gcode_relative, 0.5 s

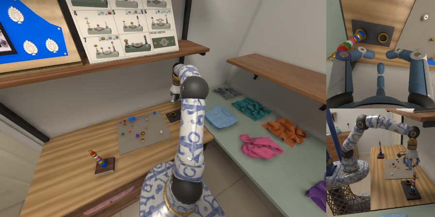R 546 -250 965, 0 -1 -100, 38 93 -1, 28, tips 0 -22 133, 19 11 133, -19 11 132. Base. Camera 14 115 1501, 65 -32 -69, -44 -90 0

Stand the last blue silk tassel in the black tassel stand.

G91 G1 X20.5 Y51.8 Z-24.8 A0.1 B-0.1 C20.0 S28.4
